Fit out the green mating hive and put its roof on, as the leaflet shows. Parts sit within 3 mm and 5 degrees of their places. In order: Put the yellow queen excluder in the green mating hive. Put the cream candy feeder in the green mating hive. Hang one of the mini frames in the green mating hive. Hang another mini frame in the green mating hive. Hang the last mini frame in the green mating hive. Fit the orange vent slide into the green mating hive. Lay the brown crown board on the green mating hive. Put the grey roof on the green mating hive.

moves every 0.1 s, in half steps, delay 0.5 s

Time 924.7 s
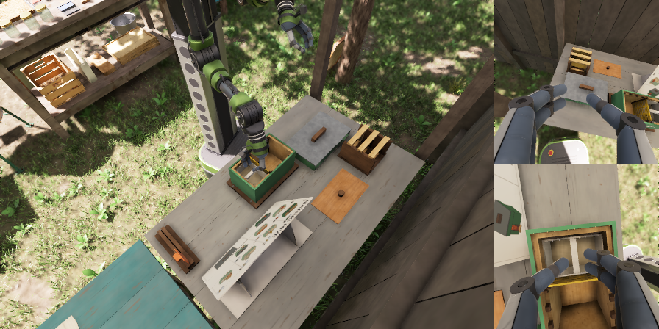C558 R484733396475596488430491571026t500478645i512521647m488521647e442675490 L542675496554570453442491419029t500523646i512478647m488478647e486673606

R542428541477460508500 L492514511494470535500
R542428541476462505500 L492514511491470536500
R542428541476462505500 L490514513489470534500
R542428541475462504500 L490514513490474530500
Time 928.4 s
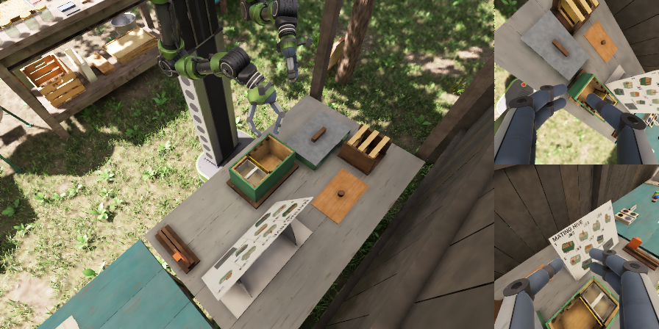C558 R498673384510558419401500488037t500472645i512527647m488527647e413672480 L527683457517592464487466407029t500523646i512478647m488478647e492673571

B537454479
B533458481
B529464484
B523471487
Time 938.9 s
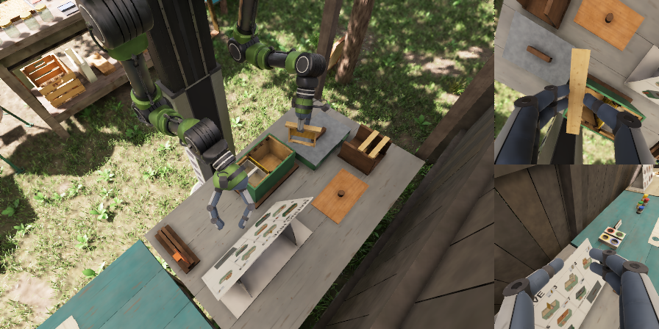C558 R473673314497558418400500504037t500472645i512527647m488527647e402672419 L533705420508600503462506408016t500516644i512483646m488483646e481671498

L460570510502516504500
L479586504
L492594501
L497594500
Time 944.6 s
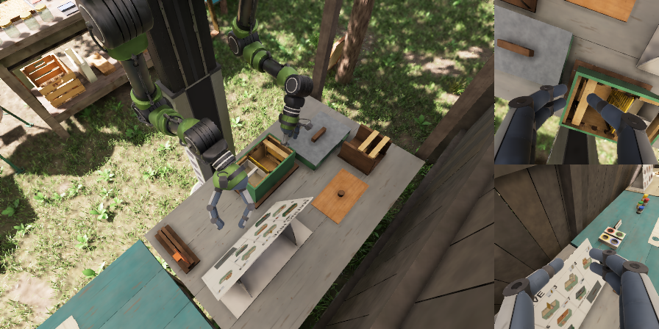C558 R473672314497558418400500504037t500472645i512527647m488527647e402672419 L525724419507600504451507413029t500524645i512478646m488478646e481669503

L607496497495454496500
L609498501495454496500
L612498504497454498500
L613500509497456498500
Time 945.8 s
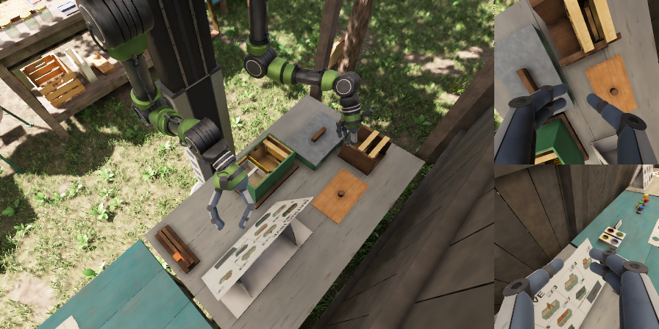C558 R473673314497558418400500504037t500472645i512527647m488527647e402672419 L580725418507600504531502405029t500524645i512478646m488478646e498675478

L558522533501470506500
L533514522500482503500
L514506511
hold
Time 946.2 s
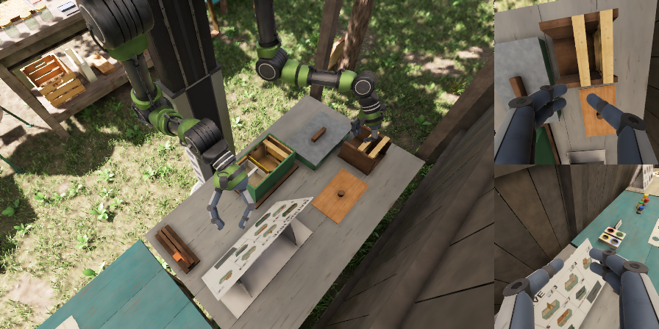C558 R473673314497558418400500504037t500472645i512527647m488527647e402672419 L598729424502600504556502417029t500524645i512478646m488478646e509674472

hold
hold
hold
L497518500
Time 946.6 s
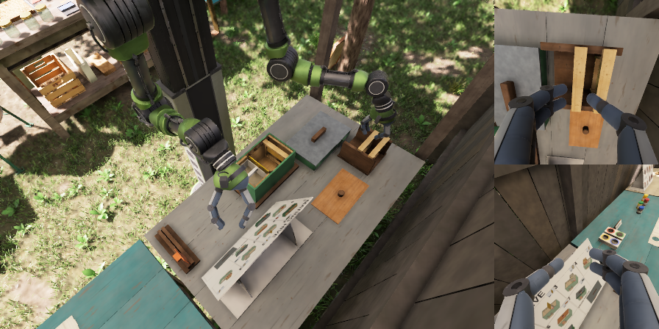C558 R473673314497558418400500504037t500472645i512527647m488527647e402672419 L609733429497600503570505429029t500524645i512478646m488478646e518673470

L497536500
L497546500502500501500
L497542500
L499538502
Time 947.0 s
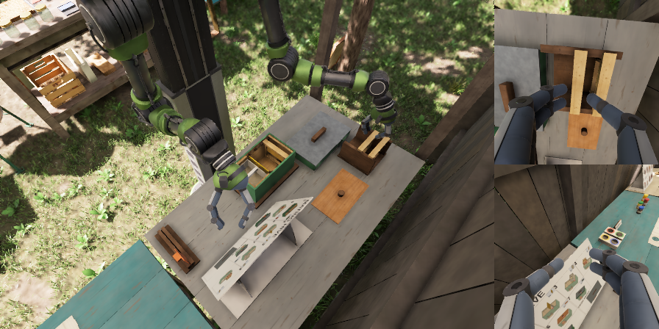C558 R473672314497558418400500504037t500472645i512527647m488527647e402672419 L610733430497600504571505430029t500524645i512478646m488478646e518672470

L499534502
L499522502
hold
hold
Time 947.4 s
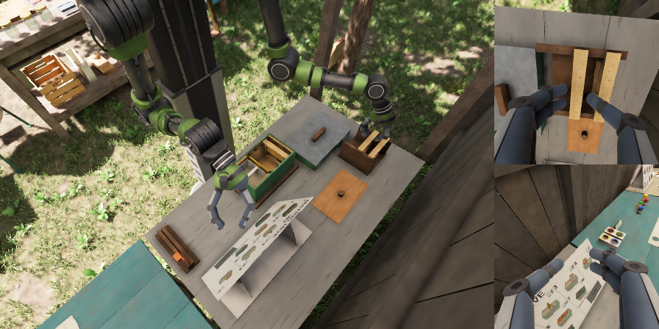C558 R473673314497558418400500504037t500472645i512527647m488527647e402672419 L610738430497600504571505430029t500524645i512478646m488478646e519672470

L497498500t500496500i500504500m500504500
hold
Lt500496500i500504500m500504500
Lt500496500i500504500m500504500
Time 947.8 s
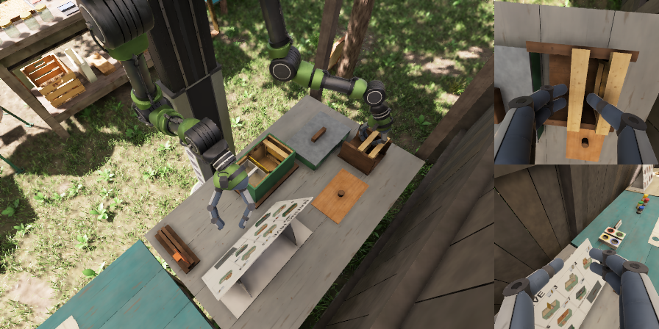C558 R473673314497558418400500504037t500472645i512527647m488527647e402672419 L610745430496600504571506430029t500524645i512478646m488478646e520672469

Lt500496500i500504500m500504500
Lt500501500i500500501m500499500
Lt500493497i500505498m500505498
Lt500485493i500512495m500512495
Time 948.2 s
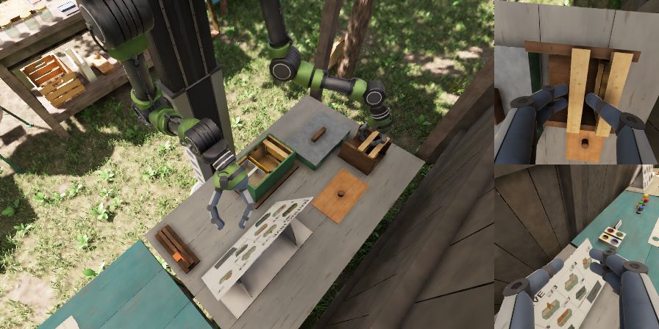C558 R473672314497558418400500504037t500472645i512527647m488527647e402672419 L610745430496600504571506430024t500521645i512480646m488480646e520672469

Lt500480491i500516493m500516494
hold
hold
L499476502
L499454502
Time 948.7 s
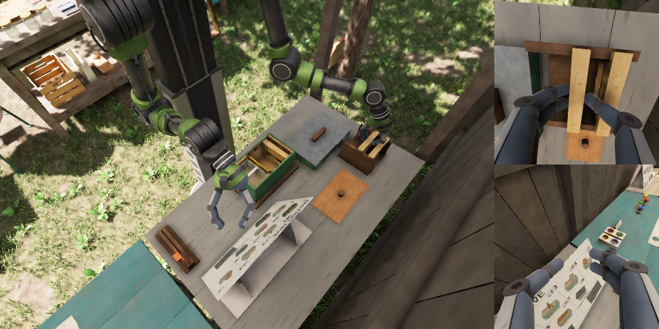C558 R473673314497558418400500504037t500472645i512527647m488527647e402672419 L610745430496600504571506430020t500519645i512482647m488482646e520672469

L497424500
L497406500
L497394500
L497390500
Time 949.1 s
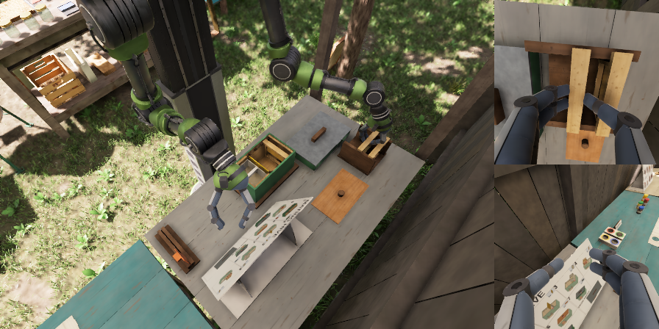C558 R473673314497558418400500504037t500472645i512527647m488527647e402672419 L610745430496600504571506430016t500517644i512483646m488483646e520672469

L487392498498502499500
L473400492500506497500
L442426484501518496500
L414452475499530494500
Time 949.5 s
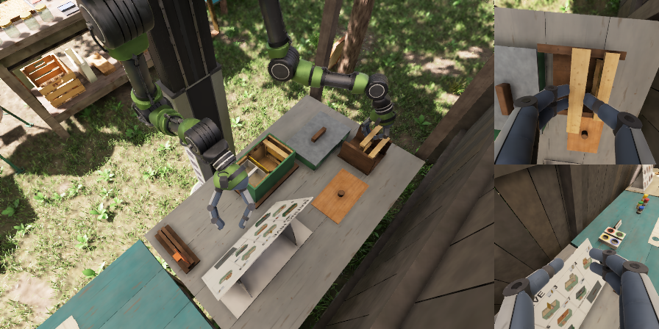C558 R473672314497558418400500504037t500472645i512527647m488527647e402672419 L610734430497600504571505430016t500517644i512483646m488483646e518672470

L387474471501540496500
L377484471500544497500
L374490471501544498500
L375494474501544498500
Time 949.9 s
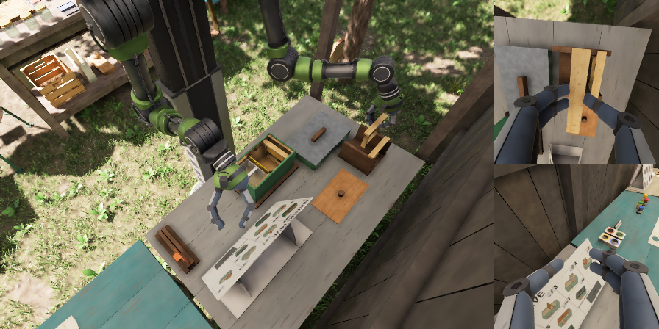C558 R473673314497558418400500504037t500472645i512527647m488527647e402672419 L608716429498600504570504429016t500517644i512483646m488483646e517673470

L379494475503544500500
L382494477502546501500
L386494479502546501500
L386494482500544503500
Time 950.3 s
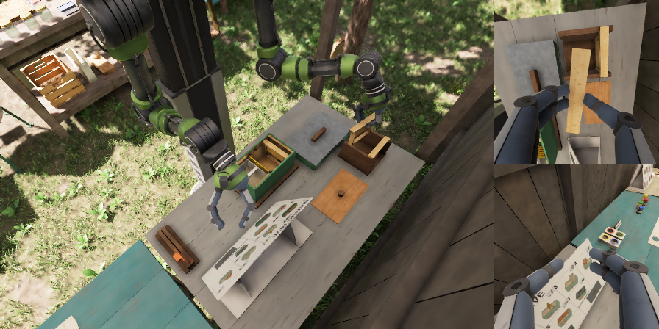C558 R473672314497558418400500504037t500472645i512527647m488527647e402672419 L592709425502600504554503416016t500517644i512483646m488483646e506674474

L389494485500544503500
L392494487500544503500
L396496489502546501500
L400496490502544501500
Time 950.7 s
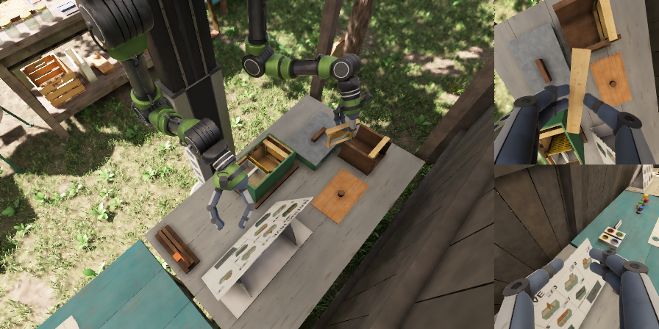C558 R473673314497558418400500504037t500472645i512527647m488527647e402672419 L570708420504600505530504405016t500517644i512483646m488483646e494675480

L403496493502544501500
L405496494500544503500
L406494495500546503500
L411494496500546503500
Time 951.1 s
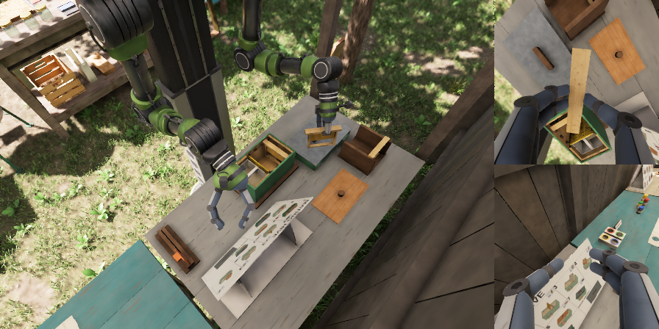C558 R473673314497558418400500504037t500472645i512527647m488527647e402672419 L551707417505600505503505400016t500517644i512483646m488483646e487673488

L411494499500546503500
L414496501500544503500t500483493i500516494m500516494
L416498502500544503500
L421506506500544503500
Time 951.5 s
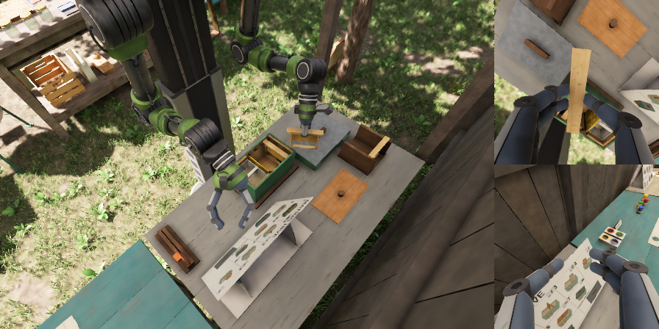C558 R473673314497558418400500504037t500472645i512527647m488527647e402672419 L534707415506600505476506403016t500517644i512483646m488483646e484672496

L427524508502536504500
L438546509503528502500
L457570508503516502500
L478586503
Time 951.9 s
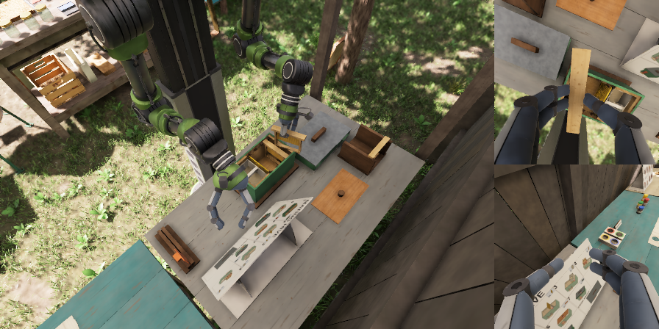C558 R473673314497558418400500504037t500472645i512527647m488527647e402672419 L519706415506600503450506413016t500517644i512483646m488483646e486670502

L492594501
L497594500
L499582502
L499566502
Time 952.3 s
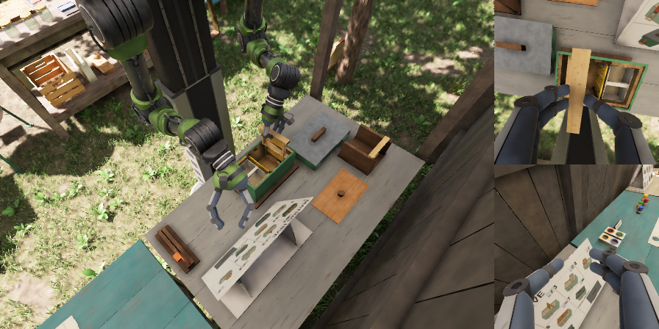C558 R473672314497558418400500504037t500472645i512527647m488527647e402672419 L506709415506600503432506427016t500517644i512484646m488484646e490669507

L500540503
hold
hold
L499500502
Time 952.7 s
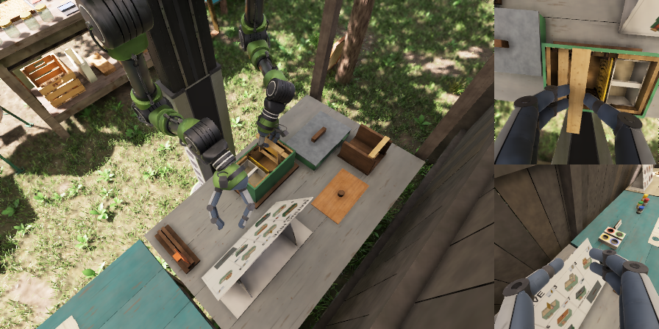C558 R473672314497558418400500504037t500472645i512527647m488527647e402672419 L503725416505600504430507429016t500517644i512484646m488484646e490669509

hold
hold
L498508499503500500500
L500516497
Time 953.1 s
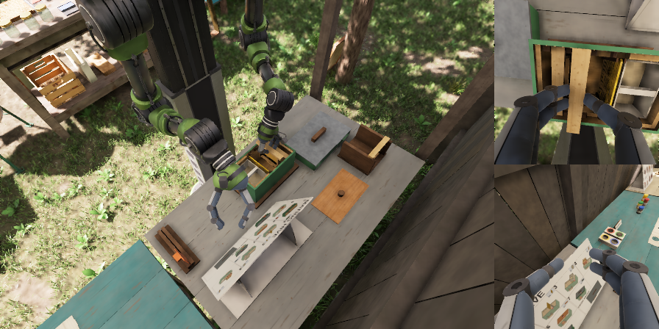C558 R473672314497558418400500504037t500472645i512527647m488527647e402672419 L503734416505600504430506429016t500517644i512484646m488484646e490669509

L500522497503498500500
L500522500
L500520500
L499520502
L499518502
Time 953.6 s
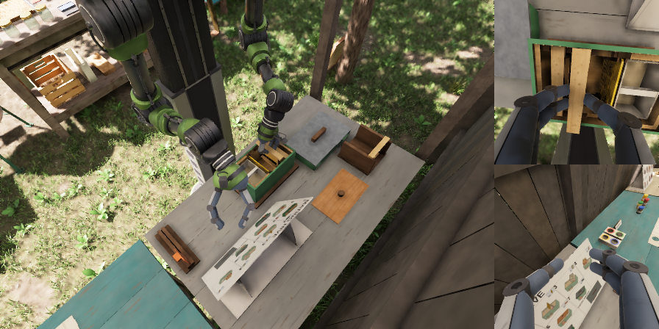C558 R473672314497558418400500504037t500472645i512527647m488527647e402672419 L503735416505600504430507429016t500517644i512484646m488484646e490669509

L499518502
hold
L500506500
hold
